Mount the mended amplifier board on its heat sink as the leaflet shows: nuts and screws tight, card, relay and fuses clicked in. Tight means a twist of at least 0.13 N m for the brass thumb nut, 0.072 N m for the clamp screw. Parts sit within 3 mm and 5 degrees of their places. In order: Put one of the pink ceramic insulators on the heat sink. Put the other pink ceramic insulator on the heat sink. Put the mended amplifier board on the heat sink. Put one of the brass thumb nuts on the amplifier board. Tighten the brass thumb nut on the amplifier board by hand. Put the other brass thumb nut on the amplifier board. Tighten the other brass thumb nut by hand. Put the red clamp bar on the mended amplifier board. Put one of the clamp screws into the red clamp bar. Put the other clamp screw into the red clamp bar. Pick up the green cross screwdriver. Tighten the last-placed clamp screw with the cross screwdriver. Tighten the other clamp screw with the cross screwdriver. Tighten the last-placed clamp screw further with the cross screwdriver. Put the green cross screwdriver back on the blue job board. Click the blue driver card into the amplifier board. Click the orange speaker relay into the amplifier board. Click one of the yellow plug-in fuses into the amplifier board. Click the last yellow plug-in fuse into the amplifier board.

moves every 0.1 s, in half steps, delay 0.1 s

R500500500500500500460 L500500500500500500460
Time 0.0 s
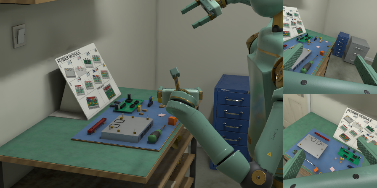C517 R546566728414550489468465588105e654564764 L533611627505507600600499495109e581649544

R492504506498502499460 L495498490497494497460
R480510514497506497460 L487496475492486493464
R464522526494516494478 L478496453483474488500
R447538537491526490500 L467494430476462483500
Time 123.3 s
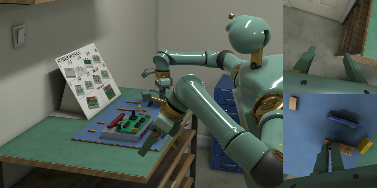C517 R525671777501600499477501597008e597617777 L504635555448584513524500597060e578623504

R497462497500496500500
R487452481500482500500
R475454462500466500500
R460466442500448500500
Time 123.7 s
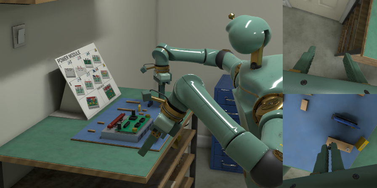C517 R521661772501600500460501592008e593616777 L504635555448584512524500597060e578623504

R450480428500436500500e444482490
R448488423500432500500
R446488423499430502500
R448492423497430501500
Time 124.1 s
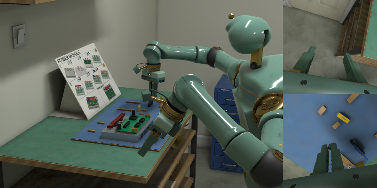C517 R510659755501600500420501561008e580612773 L504635555448584512524500597060e578623504

R448490423497430501500
R448490423500430500500
R448488423500430500500
R448488423497432501500
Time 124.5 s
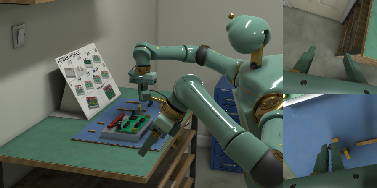C517 R500657741502600501402502519008e566609767 L504635555448584512524500597060e578623504

R448490423497430501500
R448490423499430502500
R448490423499432502500
R449490426499434502500
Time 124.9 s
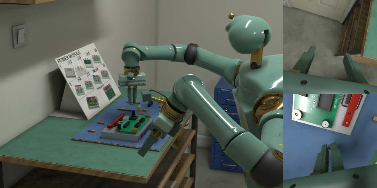C517 R487655723502600500407502463008e552606756 L504635555448584512524500597060e578623504

R455492432499438502500
R468504451499454502500
R482516473500474500500
R493514489500488500500
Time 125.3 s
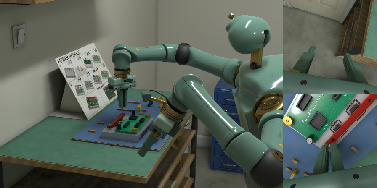C517 R481657714502600501422502438008e544605747 L504635555448584512524500597060e578623504

hold
R500498500499500502500
hold
hold
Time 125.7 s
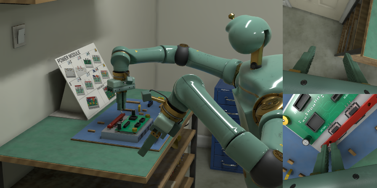C517 R480657714501600500422501437008e544605747 L504635555448584513524500597060e578623504

R503506499
R501512496
R501514498
R500512500
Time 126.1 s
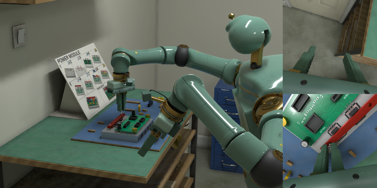C517 R480660713501600500422501437008e544606747 L503635555448584513524500597060e578623504

R502506501
hold
hold
hold
R500504500
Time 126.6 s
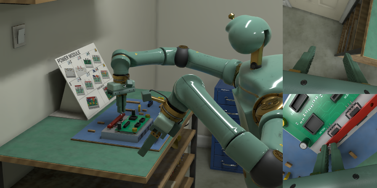C517 R480660713501600500422501437008e544607747 L504635555448584513524500597060e578623504

R500508500
R500510500
R502508501
hold
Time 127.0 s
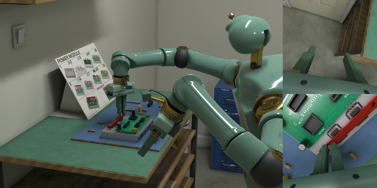C517 R480662713501600500422501437008e544608747 L504635555448584513524500597060e578623504

hold
R500500500
hold
R502500501500508500500
R502500501500544500500
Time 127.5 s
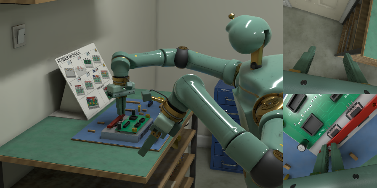C517 R480662713501600500421501439008e544608747 L504635555448584513524500597060e578623504

R502500501500582500500
R502500501500602500500
R502500501500606500500
R501500503500608500500
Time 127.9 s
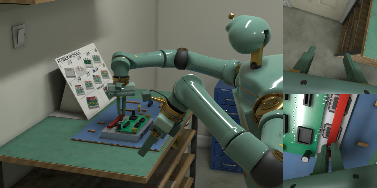C517 R480662713501600500400501502008e544610747 L504635555448584513524500597060e578623504

R501500503501608498500
R501500503501608498500
R501500503502608501500
R501500504502606501500
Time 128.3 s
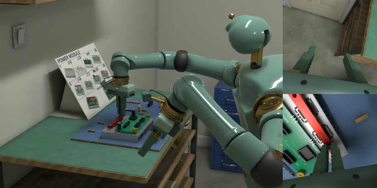C517 R480662713501600500431501573008e544613747 L504635555448584513524500597060e578623504

R501500504500608500500
R501500504501608498500
R501500504501608498500
R500502506502608501500
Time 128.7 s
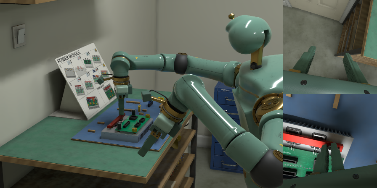C517 R480662713501600499504501600008e543616747 L504635555448584513524500597060e578623504

R502502507502608501500
R502500507503608499500e497524497
R503500505503608499500
R501500504503608499500
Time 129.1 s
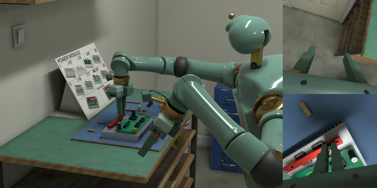C517 R480662713500600499580500560008e543620747 L503635555448584513524500597060e578623504

R503500505503608499500
R503500505502606501500e500504500
R503500505503608499500e501494503
R503500505503608499500
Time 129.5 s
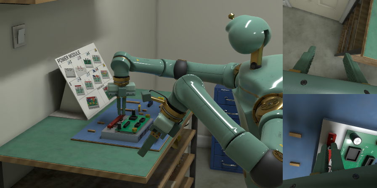C517 R480662713500600499600500495008e543622747 L504635555448584513524500597060e578623504

R503500503503608499500e500498500
R503500503503608499500e500494500
R503500505501606498500
R503500505501608498500
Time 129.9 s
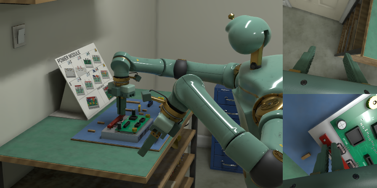C517 R480662713500600500566500425008e543622747 L503635555448584513524500597060e578623504

R503500505503600499500
R503500503503564499500
hold
hold
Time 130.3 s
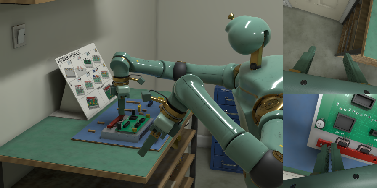C517 R480662713501600501524500403007e542624746 L503635555448584513524500597060e578623504

hold
R503500503500500500510
R503500503500500500506
hold
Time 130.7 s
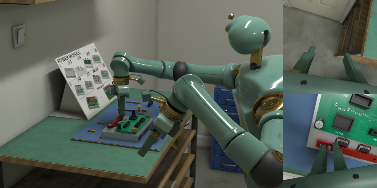C517 R480662713500600500524500403013e543624746 L504635555448584513524500597060e578623504

hold
R501492503
R503474503501498498500
R512462515500486500500
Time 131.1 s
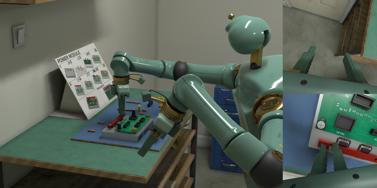C517 R481660714501600501524500403014e543623746 L503635555448584513524500597060e578623504

R527460539500466500500
R542472563500448500504e547466554
R550488576500438500500
R555496582500434500500
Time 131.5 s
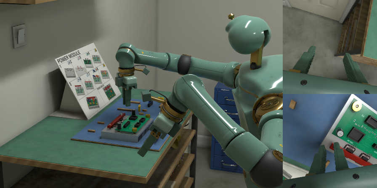C517 R488655725500600501555501416018e551617756 L504635555448584513524500597060e578623504

R556500584498432499500
R556498584498432499500
R556498584500430500500
R556498584500432500500
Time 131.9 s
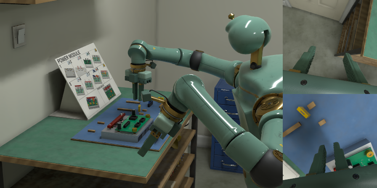C517 R500655743500600500589500454018e567615767 L504635555448584513524500597060e578623504

R556498584500432500500
R554500584500432500500
R555500582500432500500
R556498584500430500500
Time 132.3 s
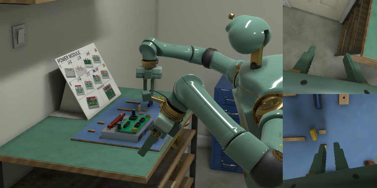C517 R513655763500600499600500508018e582614774 L504635555448584513524500597060e578623504

R558498585502430501500
R557500587502430501500
R556502584501432498500
R548514571501442498500
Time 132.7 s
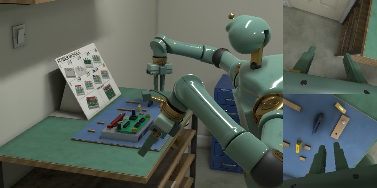C517 R523655779500600499586500551018e594615777 L504635555448584513524500597060e578623504

R534536549500458500500
R520550528502476501500
R508548513502488501500
R503532503
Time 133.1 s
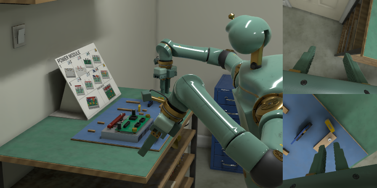C517 R528665787501600499573500568018e599617777 L504635555448584513524500597060e578623504

hold
hold
hold
R497510501
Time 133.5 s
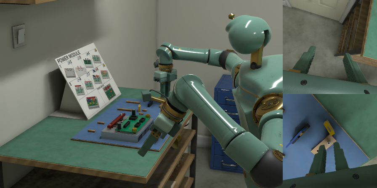C517 R528666787500600500573500568018e600617777 L504635555448584513524500597060e578623504

R496522501
R498526499
R498520499
R500512500
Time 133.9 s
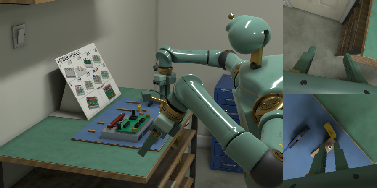C517 R527671787500600500573500568018e599617777 L504635555448584513524500597060e578623504

hold
hold
R502498501500500500483
hold
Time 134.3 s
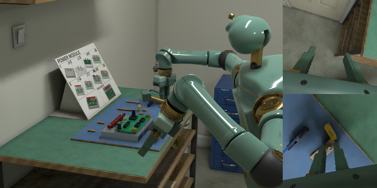C517 R527671787500600500573500568007e599617777 L504635555448584513524500597060e578623504

hold
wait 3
R501480498
R501460498
R497442495500494500500
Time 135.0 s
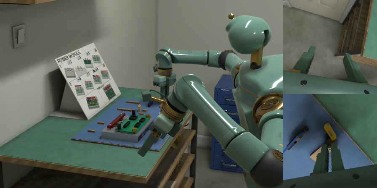C517 R527669787500600500573500568008e599617777 L504635555448584513524500597060e578623504

R492434485500486500500
R482438466500470500500
R472452446501452498500
R463472433501440498500
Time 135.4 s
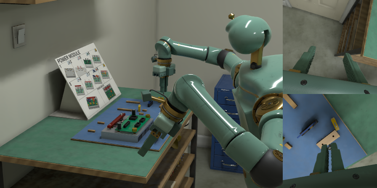C517 R525656782500600500561500579008e594615777 L504635555448584512524500597060e578623504

R461488428498434499500
R461494428498432499500e460486493
R459494427497430501500
R460492425499432502500
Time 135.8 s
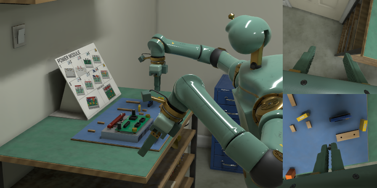C517 R516653767501600500517500599008e585613775 L504635555448584512524500597060e578623504

R460494425499432502500
R460494425500432500500
R460494425498432499500
R460492425497430501500
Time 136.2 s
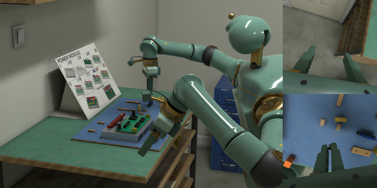C517 R508652751501600500466500594008e574610771 L504635555448584512524500597060e578623504

R460492425497430501500
R459492427499432502500
R460492425500432500500
R460492425500432500500
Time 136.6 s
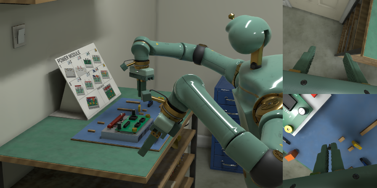C517 R499651735501600500424501565008e561607764 L504635555448584512524500597060e578623504

R460494425499432502500
R460494425497432501500
R460492425497432501500
R458492425499432502500
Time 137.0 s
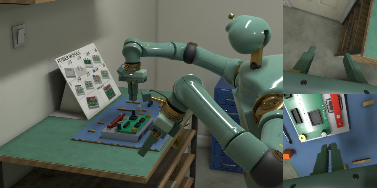C517 R489649717502600500401502514008e550604753 L504635555448584512524500597060e578623504

R458492423499430502500
R460492425499430502500
R460492425499432502500
R460494425499432502500
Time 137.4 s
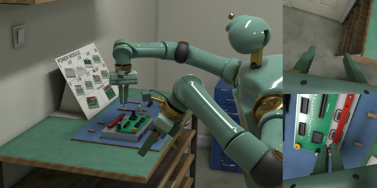C517 R480648701501600501407502463008e540601739 L504635555448584512524500597060e578623504

R461498428499434502500
R467516440499444502500
R477536456500458500500
R489544477500478500500
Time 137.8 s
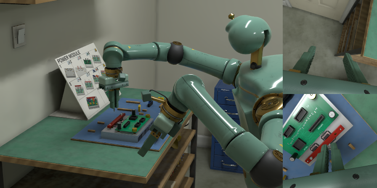C517 R473650689501600501427501431008e533601726 L504635555448584512524500597060e578623504

R496538492499492502500
R500522500
hold
R502500501
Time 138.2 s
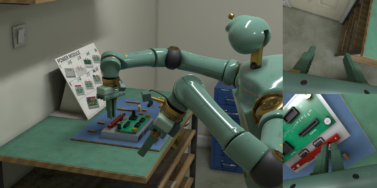C517 R472657687501600501432501426008e533604726 L504635555448584513524500597060e578623504

hold
R502500501
R502504501
R504510501
R504514501
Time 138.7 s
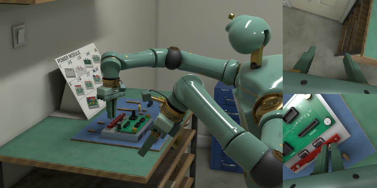C517 R472658687501600501432501427008e533605726 L504635555448584513524500597060e578623504

R501512503
R500508500
R502502501
hold
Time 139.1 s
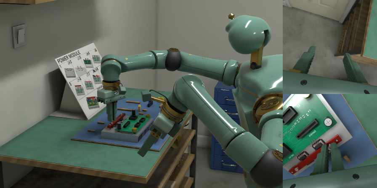C517 R472660687501600501432501427008e533606727 L504635555448584513524500597060e578623504

hold
R500502500
R500508500
R502510501
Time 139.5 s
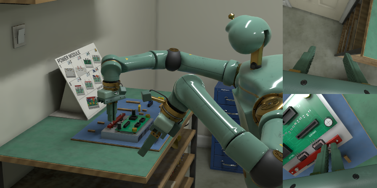C517 R472661687501600501432501427008e533607727 L504635555448584513524500597060e578623504

R502508501
R502504501
hold
hold
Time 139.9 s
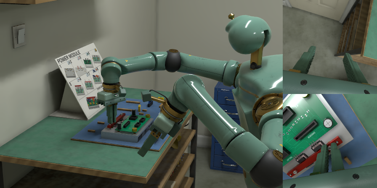C517 R472662687501600500432501427008e533607727 L504635555448584513524500597060e578623504

R500500500500544500500
R500500500500588500500
R499500502500606500500
R499500502500608500500
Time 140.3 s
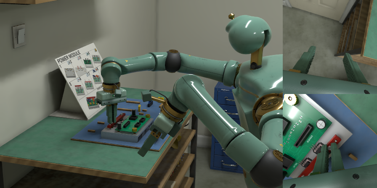C517 R472662687501600500408501460008e532608727 L504635555448584513524500597060e578623504

R499500502500608500500
R499500504501608498500e498518499
R499500504501608498500
R498500506502608501500
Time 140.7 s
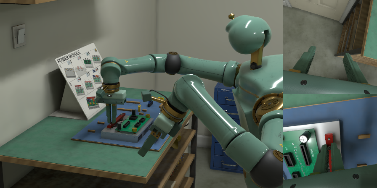C517 R472662687502600500412502547008e532612727 L504635555448584513524500597060e578623504

R498500506502606501500
R499502508502608501500
R499502508502608501500
R499502508502610501500
